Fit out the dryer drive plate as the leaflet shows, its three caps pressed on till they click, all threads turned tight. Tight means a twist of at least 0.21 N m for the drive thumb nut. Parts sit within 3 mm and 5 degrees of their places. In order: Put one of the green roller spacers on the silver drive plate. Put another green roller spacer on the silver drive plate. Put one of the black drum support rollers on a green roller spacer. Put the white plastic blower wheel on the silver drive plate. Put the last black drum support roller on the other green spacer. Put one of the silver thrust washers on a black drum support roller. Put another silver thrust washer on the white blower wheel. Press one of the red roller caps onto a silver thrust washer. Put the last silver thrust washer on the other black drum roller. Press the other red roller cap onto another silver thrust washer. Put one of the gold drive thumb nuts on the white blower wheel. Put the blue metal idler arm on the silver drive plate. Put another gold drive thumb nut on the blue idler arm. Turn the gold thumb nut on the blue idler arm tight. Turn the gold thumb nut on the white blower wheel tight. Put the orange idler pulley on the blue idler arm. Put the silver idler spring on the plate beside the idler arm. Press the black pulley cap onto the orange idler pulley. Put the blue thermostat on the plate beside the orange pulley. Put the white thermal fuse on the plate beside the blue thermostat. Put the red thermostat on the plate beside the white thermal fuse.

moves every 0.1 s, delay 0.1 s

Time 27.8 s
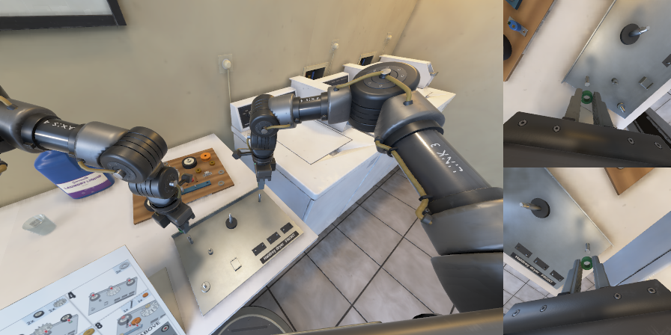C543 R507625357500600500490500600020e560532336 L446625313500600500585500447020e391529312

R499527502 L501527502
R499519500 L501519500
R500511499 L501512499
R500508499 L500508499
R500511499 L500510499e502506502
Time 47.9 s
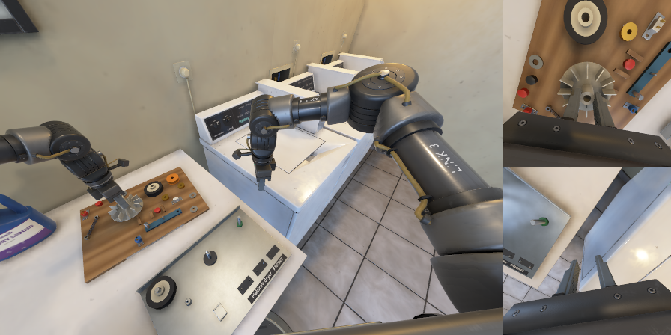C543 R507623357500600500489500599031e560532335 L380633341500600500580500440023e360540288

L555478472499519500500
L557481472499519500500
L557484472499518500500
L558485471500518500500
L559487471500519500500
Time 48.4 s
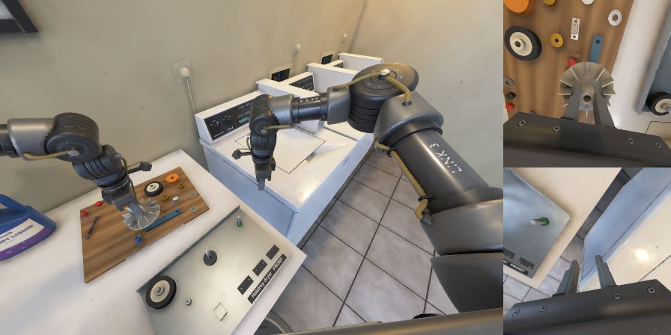C543 R507623357500600500489500599031e560532335 L407623327500600500557500418023e363532290

L560488470499519500500e530484525
L559490471499518499500e537483527
L559491471499518499500
L560493471500519500500
L560495470500519500500
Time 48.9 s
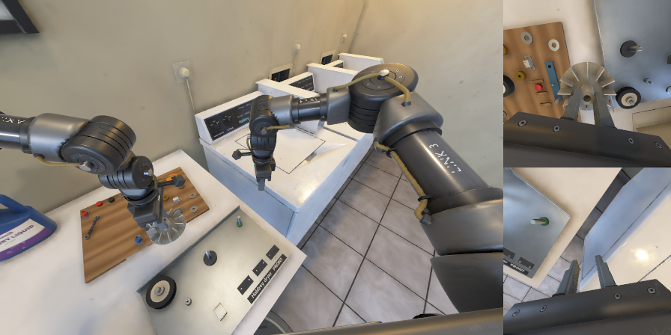C543 R507624357500600500489500599031e560533335 L433618315500600500532500405023e379524302

L559497471499518500500
L555499472499517500500e561493525
L544500478499514499500e552494516
L530501484500510499500
L515500492
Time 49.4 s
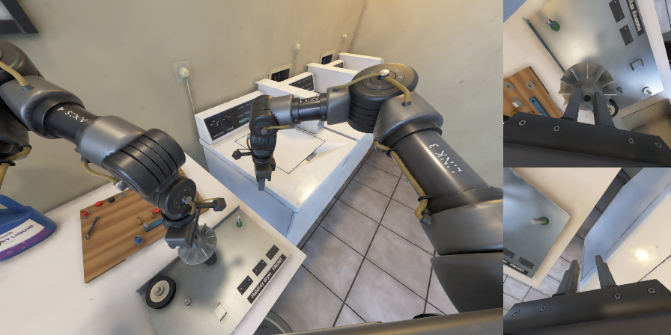C543 R507624357500600500489500599031e560532335 L460617301499600500503500400023e407520315

hold
L500500500
hold
hold
L501512501
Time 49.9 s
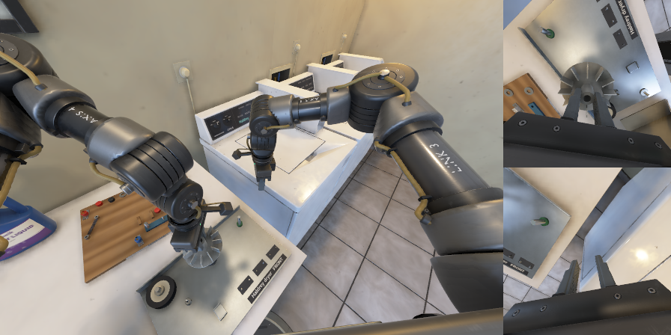C543 R507623357500600500489500599031e560532335 L464617300500600500499500400023e413520317

L502523501
L501525502
L500519502500500500500
L500515500
L500513499
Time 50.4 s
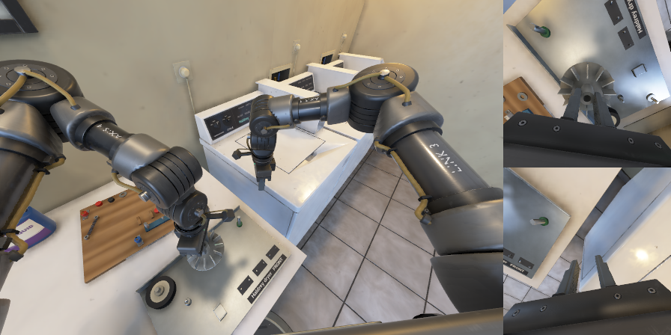C543 R507623357500600500489500599031e560532335 L464626300500600500499500400023e414528320

L500510499
L500508500
L500511500
L500515500
L500520500
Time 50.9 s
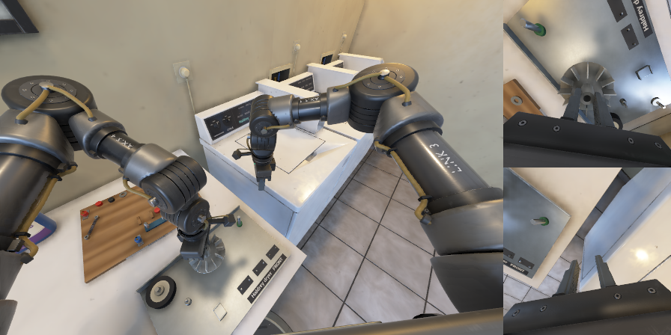C543 R507623357500600500489500599031e560532335 L464632300500600500499500400023e415534321

L500522500
L500519500e503515503
L500513500
L500506500
hold
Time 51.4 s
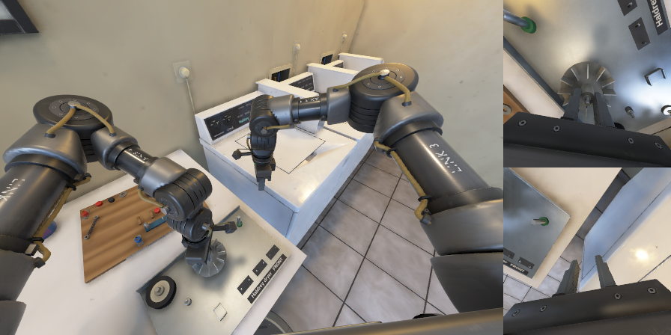C543 R507623357500600500489500599031e560532335 L464640300500600500498500400023e416542323

hold
L499500500500500500511
hold
hold
hold
hold
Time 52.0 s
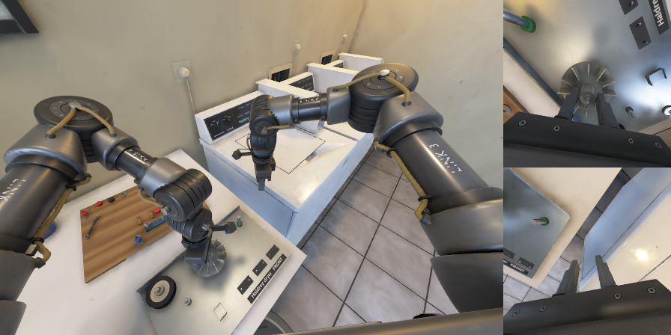C543 R507623357500600500489500599031e560532336 L464641300500600500499500400034e416543323

hold
L501496500
L501489500
L500479500
L499471500
L491470507500499500506
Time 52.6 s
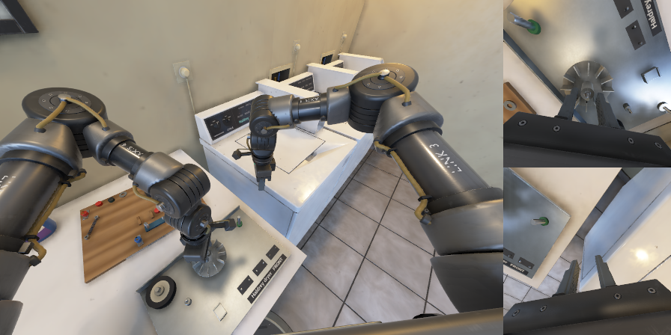C543 R507623357500600500489500599031e560532335 L464635300500600500499500400034e416539322

L477473521500497500500
L463482534500496500500
L455492542500495500500
L452501544499495500500e450502479
L453505543500496500500e458504480
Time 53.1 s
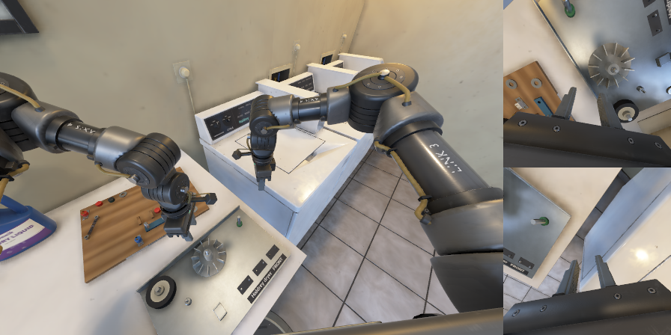C543 R507623357500600500489500599031e560532336 L450626314500600500504500400040e398530315

L454506543500496500500
L454507543501496501500
L453509543500495501500
L453510543501495500500
L454511543501495500500
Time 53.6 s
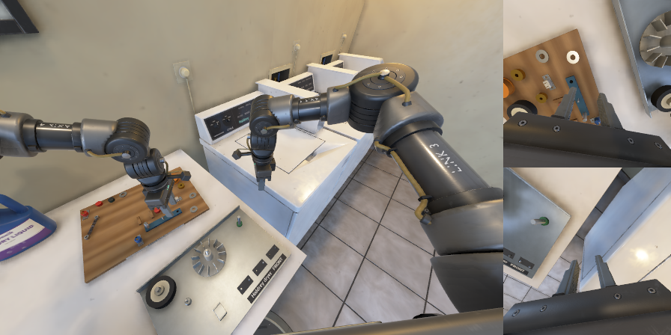C543 R507623357500600500489500599031e560532336 L426629335500600499512499401040e381533306

L455510543501496500500
L455511543500496501500
L454511544501495501500e507509507
L455511544501495501500e512509510
L456511543501496500500
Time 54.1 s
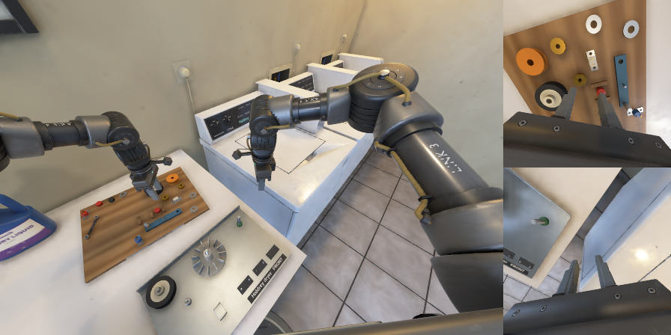C543 R507623357500600500489500599031e560532336 L402635356500600499520499402040e378539306

L463509536501497500500e517520514
L473507527501498501500
L485505517501498501500
L495502508
hold
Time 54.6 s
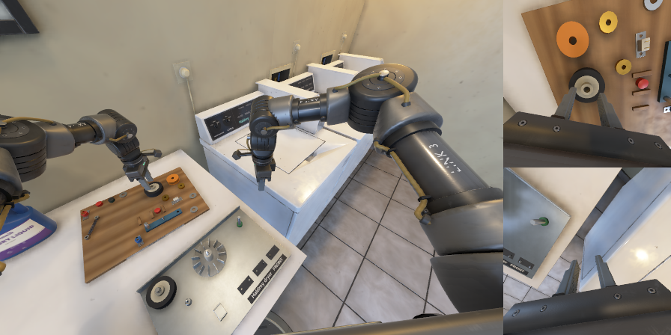C543 R507624357500600500489500599031e560533335 L388639370500600500525500403040e386546312

hold
hold
L502506500
L504511500
L504513500
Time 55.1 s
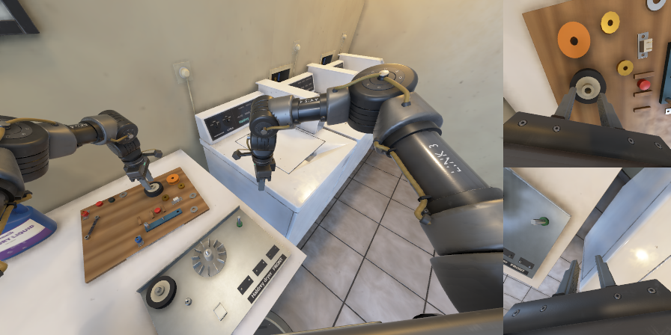C543 R507624357500600500489500599031e560533336 L388640370500600500525500403040e386547312

L502510500500501500500
L500507500
hold
hold
L501499500500500500475
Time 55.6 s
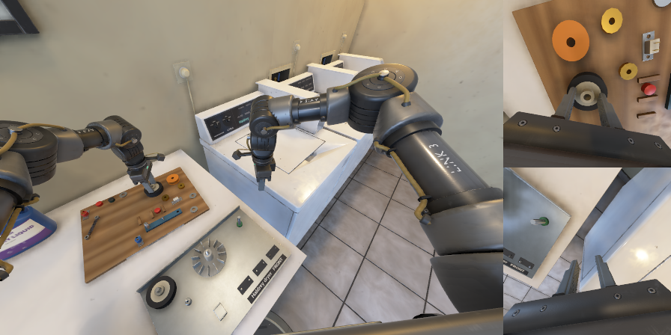C543 R507624357500600500489500599031e560533336 L389644370500600500524500403040e387550313

hold
hold
hold
hold
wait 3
R502500513 L505487497
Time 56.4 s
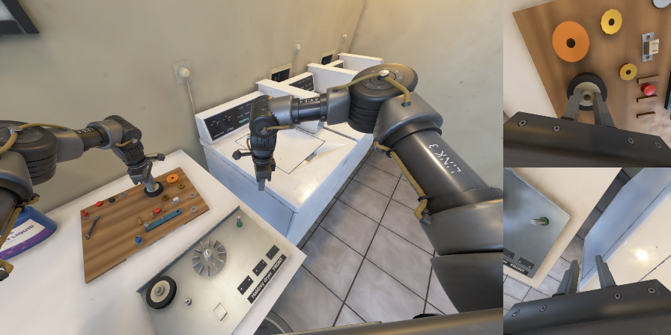C543 R507624357500600500489500599031e560533336 L389644370500600500524500403023e388550313

R504500526 L513475494500501500500
R505499532 L532469487500503500500
R504499527 L550473480500504500500
R503499517 L561478475499505500500
L565482473499505499500
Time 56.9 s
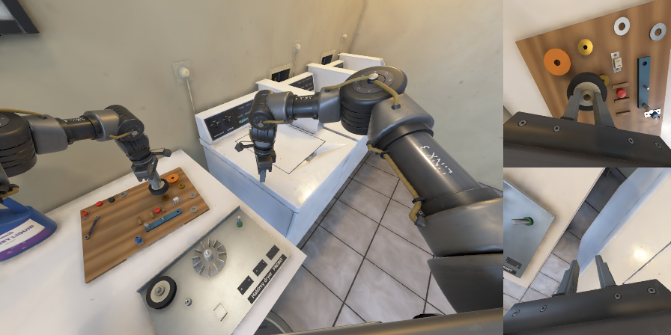C543 R509624368500600500489500599031e557534336 L403633365499600500520501402023e385542311

L566486472499505499500
L566487472500505500500
L566488473500505500500e526488511
R500500500 L566489473499505500500e533483512
L566490473499505499500e536484512
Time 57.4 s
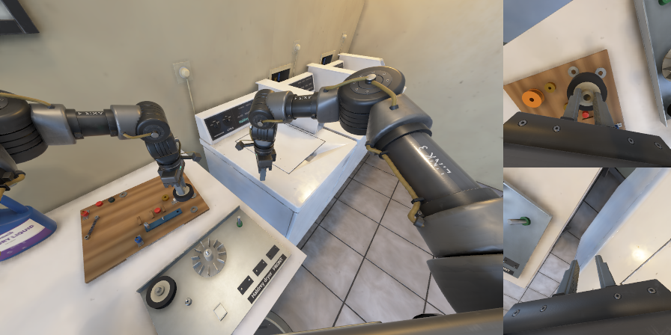C543 R509623369500600500489500599031e556534336 L435626352500600501512501401023e391535313

L566490473499505499500e541489513
L566490473500505499500
L565489473500505500500
L565488473500505500500
L562488474500504500500
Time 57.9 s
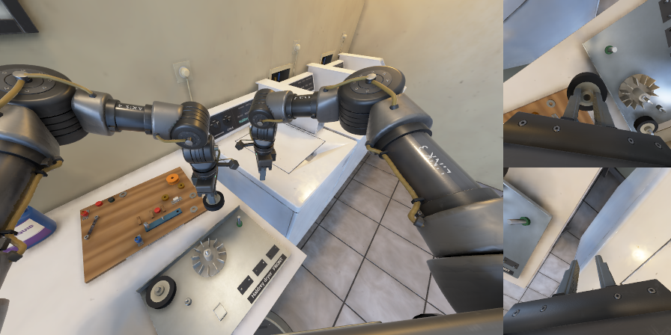C543 R508623369500600500489500599031e556534336 L465621340500600500504500400023e412530320

L549490479500503500500e543488502
L535493485500503499500e532484498
L517496492e518487497
L506498497
hold
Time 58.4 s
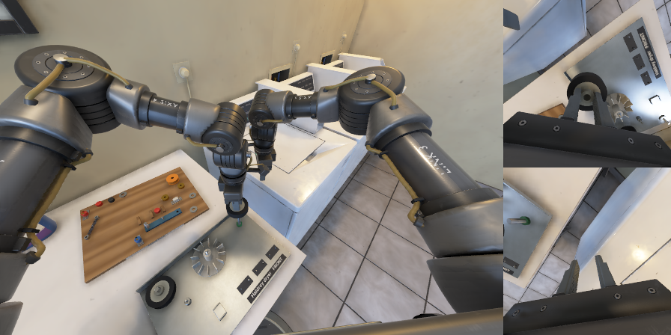C543 R508623369500600500489500599031e556534336 L487617331500600500498500400023e430524321

hold
hold
hold
L500512500500500501500
L499524500
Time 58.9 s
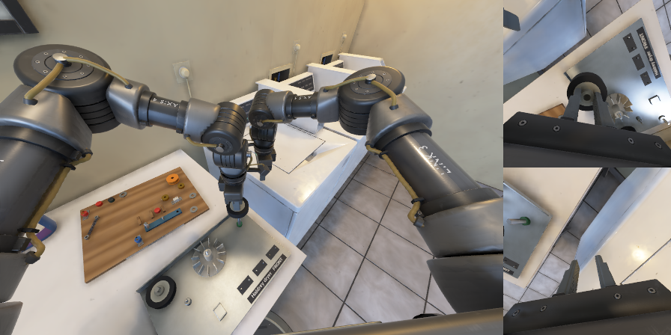C543 R508623369500600500489500599031e556534336 L487618331501600500498500400023e431524321

L500530500
L500527500
L501520500
L500512499
L500507499
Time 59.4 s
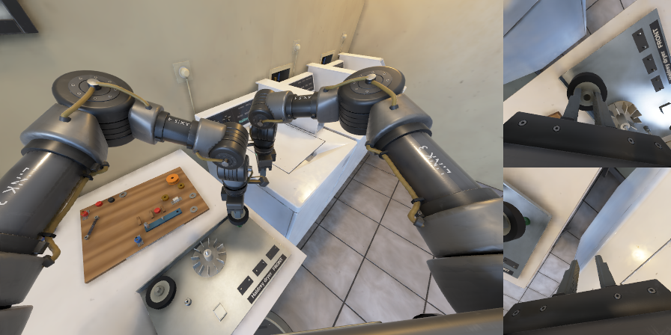C543 R508623369500600500489500599031e556534335 L487630331500600500498500400023e433533323

L500507499
L500512500
L500517500
L500520500
L500520500
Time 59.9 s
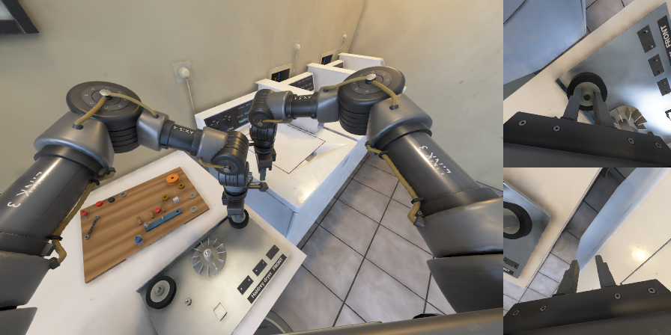C543 R508623369500600500489500599031e556534336 L487636331500600500498500400023e433537324

L499516500
L499510500
L500505500
hold
hold
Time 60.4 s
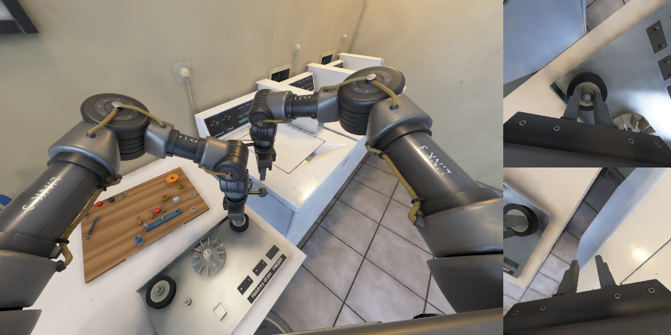C543 R508623369500600500489500599031e556534336 L487642331500600500498500400023e434542325

L499500500500500500510
hold
hold
L500500500
L500498500
L501487500
